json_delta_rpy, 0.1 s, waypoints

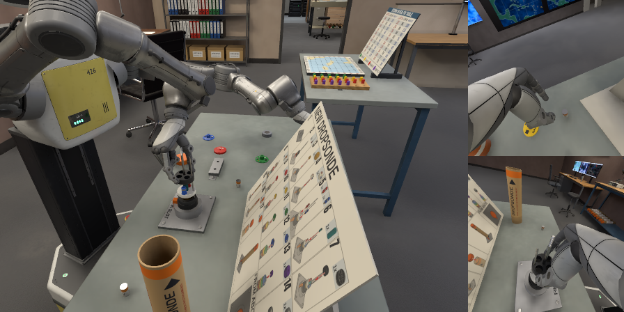R 538 -78 138, 37 -7 -93, -19 -98 0, 31, tips 13 16 134, 16 77 135, 7 49 67, -11 47 60. L 825 226 97, 11 -29 -95, -96 -27 -2, 17, tips 15 -28 134, 17 -74 135, 7 -47 80, -11 -43 71. Base. Camera 933 -574 566, -38 77 -52, 90 43 -1

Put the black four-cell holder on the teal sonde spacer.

{"right": {"position": {"x": 0.0, "y": 0.0, "z": -10.0}, "rotation": {"roll": 0.4, "pitch": 0.1, "yaw": 0.4}, "grip": 0.31, "thumb": {"thumb_x": 0.0, "thumb_y": -1.0, "thumb_z": 0.0}, "index": {"index_x": 0.0, "index_y": 1.0, "index_z": 0.0}, "middle": {"middle_x": 0.0, "middle_y": -0.8, "middle_z": 0.7}, "ring": {"ring_x": 0.0, "ring_y": 0.1, "ring_z": 0.0}}, "left": {"position": {"x": -0.2, "y": 0.1, "z": 0.0}, "thumb": {"thumb_x": 0.0, "thumb_y": 0.5, "thumb_z": 0.0}, "index": {"index_x": -0.1, "index_y": 0.4, "index_z": -0.1}, "middle": {"middle_x": -0.3, "middle_y": 0.7, "middle_z": -0.2}, "ring": {"ring_x": 0.0, "ring_y": 0.0, "ring_z": 0.1}}}
